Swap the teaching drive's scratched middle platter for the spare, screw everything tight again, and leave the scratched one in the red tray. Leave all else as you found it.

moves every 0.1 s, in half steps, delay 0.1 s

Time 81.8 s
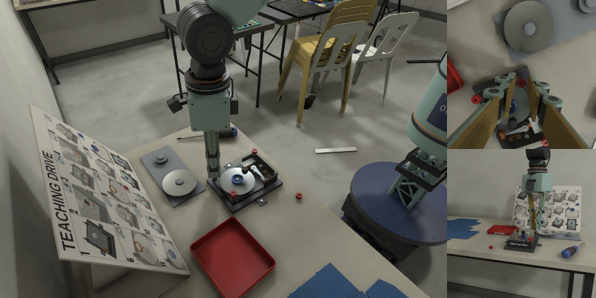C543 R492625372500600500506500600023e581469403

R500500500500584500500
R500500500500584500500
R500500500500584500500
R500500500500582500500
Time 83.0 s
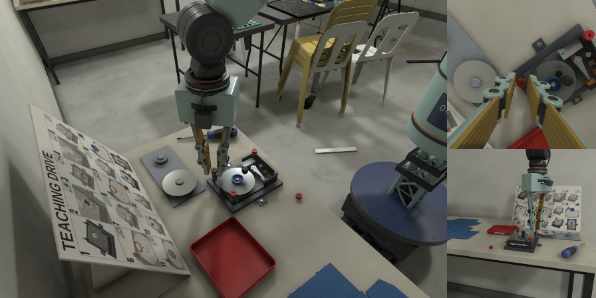C543 R492625372500600500594500466023e581469404

R500500500500582500500
R500500500500582500500
R500500500500584500500
R500500500500584500500
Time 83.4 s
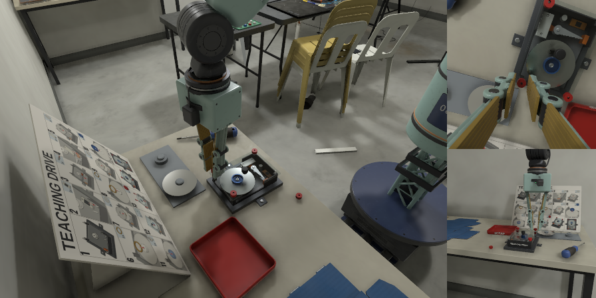C543 R492625372500600500557500418023e581469403

R500500500500582500500
R500500500500582500500
R500500500500584500500
R500500500500584500500
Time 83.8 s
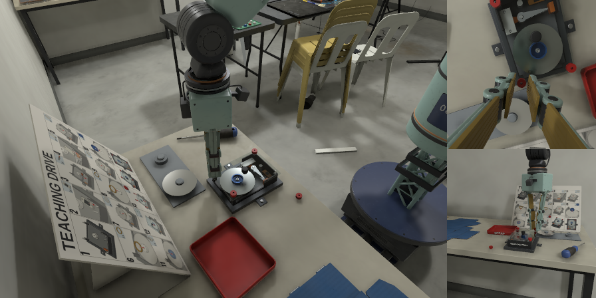C543 R492625372500600500498500400023e581469403

R500500500498570500485
R500500500498538500500
hold
R500500500500500500500
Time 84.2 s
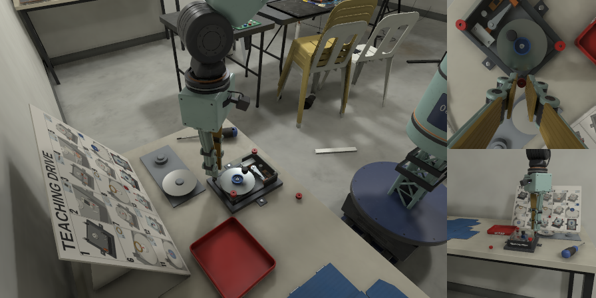C543 R492625372500600499466499406015e581469404

hold
hold
R500500500500486500500
R500500500500456500500
R500500500500428500500
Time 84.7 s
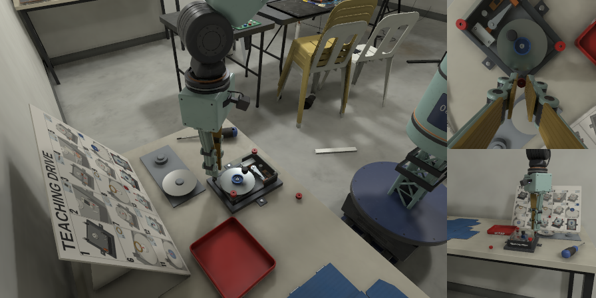C543 R492625372500600499474499403015e581469404

R500500500500418500500
R500500500502418500500
R500500500500416500500
R500500500500416500500
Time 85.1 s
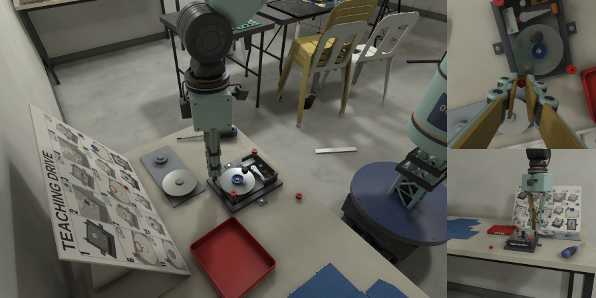C543 R492625372500600500533500406015e581470404

R500500500500418500500
R500500500500418502500
R500500500500416502500
R500500500500416500500
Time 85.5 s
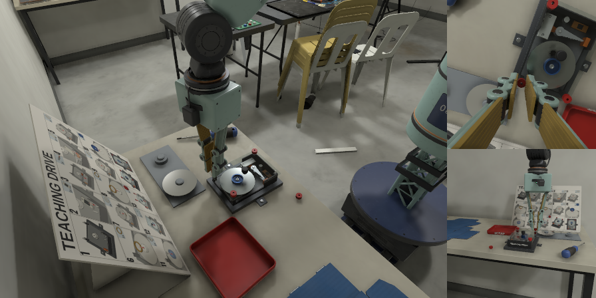C543 R492625372500600499582500442015e581469404

R500500500502418500500
R500500500502418500500
R500500500500416502500
R500500500500416500500
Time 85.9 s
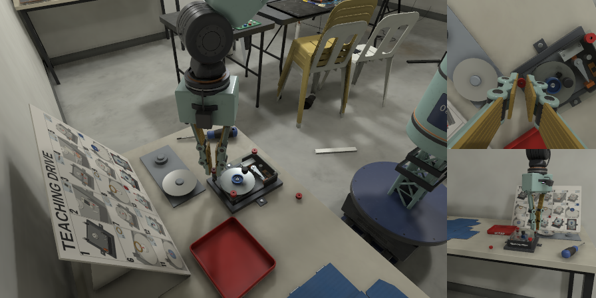C543 R492625372500600500600500500015e581469404

R500500500500418500500
R500500500500418500500
R500500500500416500500
R500500500500416500500
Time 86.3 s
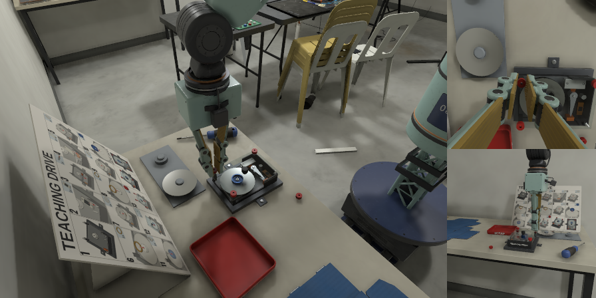C543 R492625372500600500581500558015e581469404

R500500500500416500500
R500500500500418502500
R500500500500418502500
R500500500500418500500
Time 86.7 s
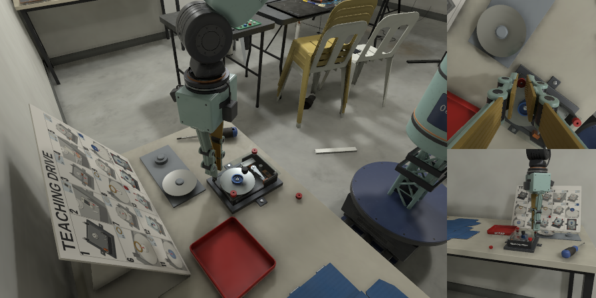C543 R492625372499600500525500597015e581469404

R500500500500420498500
R500496500500448500500
R500492500500480500500
hold
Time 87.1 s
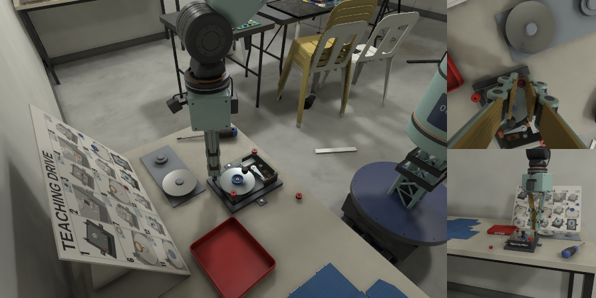C543 R492624372500600500486500599015e581469404

R500498500500500500500
hold
hold
R508480495500516500500
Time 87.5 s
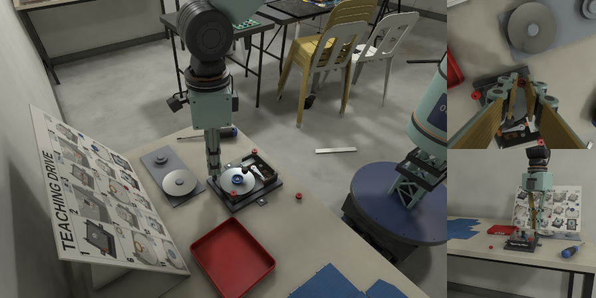C543 R492623372500600500486500599015e581469404

R519464489500536500500
R538468479500556500500
R550488468500568498500
R557502464500574498500
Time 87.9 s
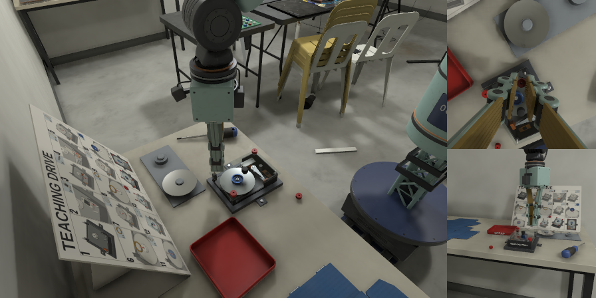C543 R499618368499600499524501597015e587462402

R557498466500576498500
R552500470500576498500
R550500470500576498500
R548498469500576498500
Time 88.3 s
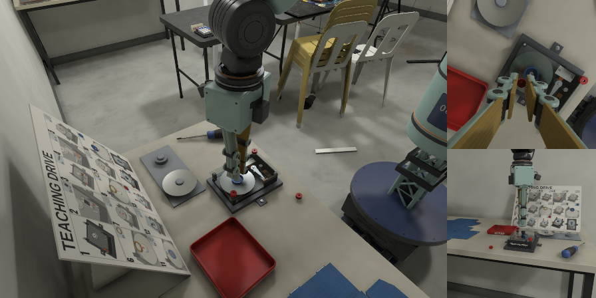C543 R509618361499600500567501574015e593456397

R548500469498574498500
R548502469498574498500
R548504471498576498500
R548512471500576498500
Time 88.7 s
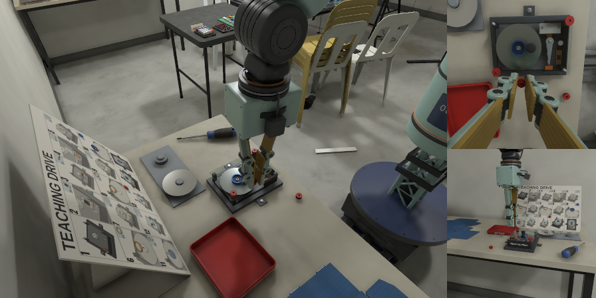C543 R519619355499600500596501527015e598452393

R546522471500576498500
R542538475500576498500
R534552480498578498500
R523560488498570498500
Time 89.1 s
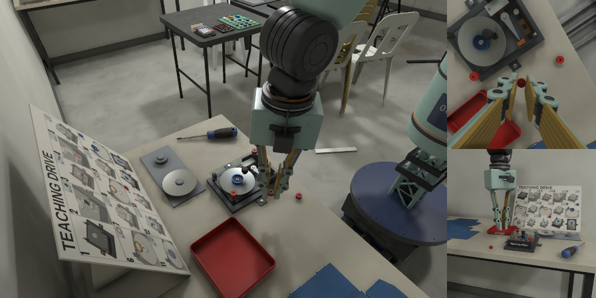C543 R529624349499600501596501471015e599454387

R511558493498554500500
R504544496498532500500
R500530498498514500500
R500514500
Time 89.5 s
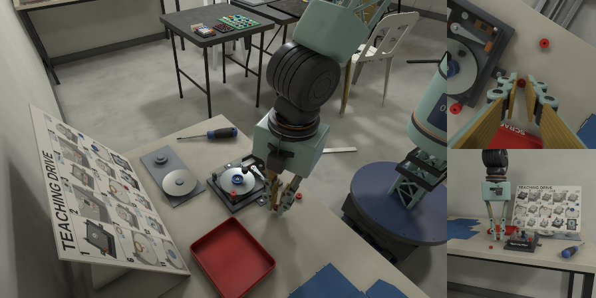C543 R531636348500600500580500441015e596460384

hold
R500502500500500500513
hold
hold
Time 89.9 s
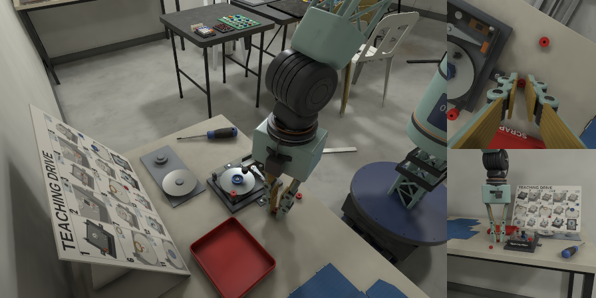C543 R531637348500600500580500440021e596460384

hold
hold
hold
R502476502500510500500
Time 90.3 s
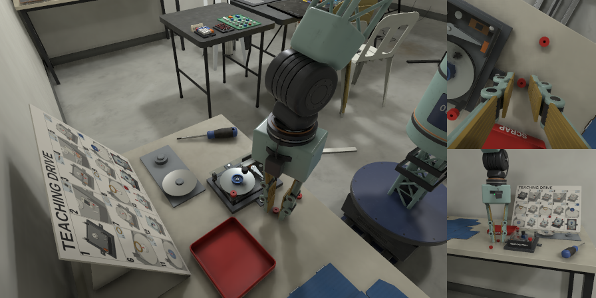C543 R531637348500600500580500440028e596460384

R500452504500524500503
R497434512500548500500
R494438522500568500500
R491450535500576498500
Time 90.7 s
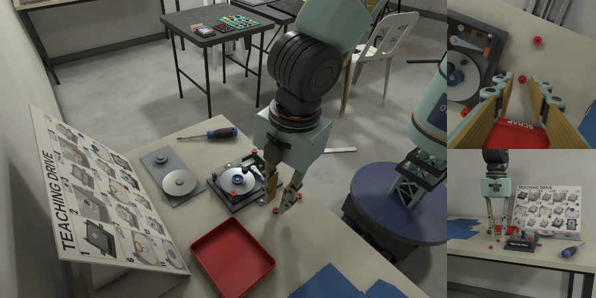C543 R531627350499600499562500422031e600452388

R489462545500576498500
R486480553500578498500
R486488555500578498500
R486496555502578498500
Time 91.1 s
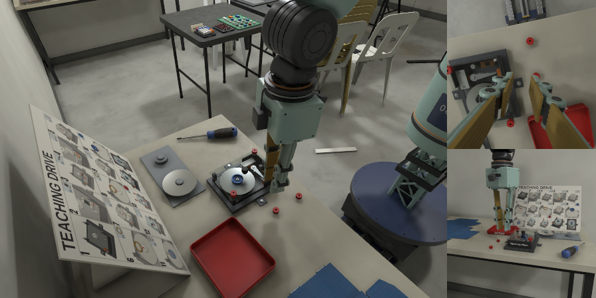C543 R528620359500600499509499400031e600448396

R486500555502576500500
R486500555502576500500
R486500557502578500500
R486500557502578500500
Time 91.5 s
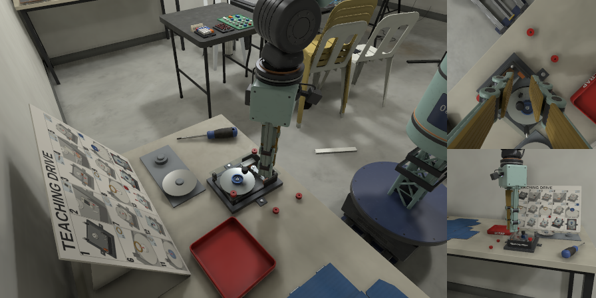C543 R525619371500600499454499411031e598447403

R486498559500576500500
R485498563500576500500
R485502565502572500500
R486506551502554500500
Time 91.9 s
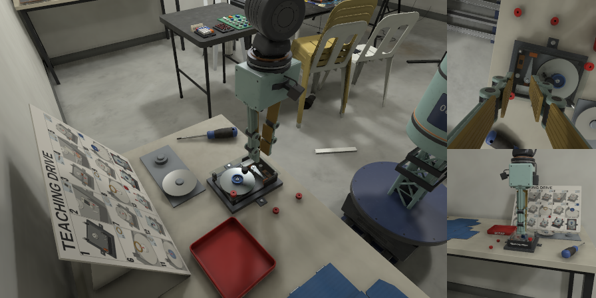C543 R522619384500600499413499451031e595446411

R490510533502532500500
R495508516502514500500
R500502506502504500500
hold
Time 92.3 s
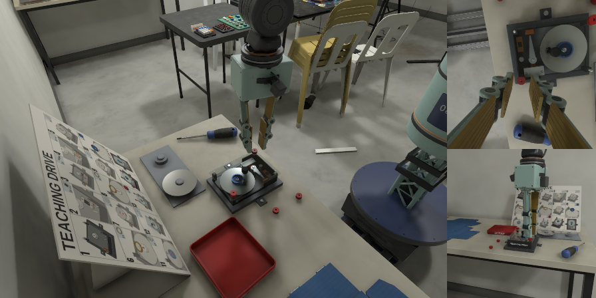C543 R520621391500600499404500471031e594447414

hold
R500512498
R500524498
R500526498
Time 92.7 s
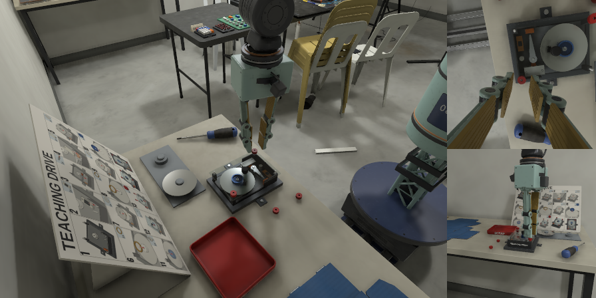C543 R520623391500600500404500470031e593448413

R500516500
R500506500
hold
R500500500500500500477
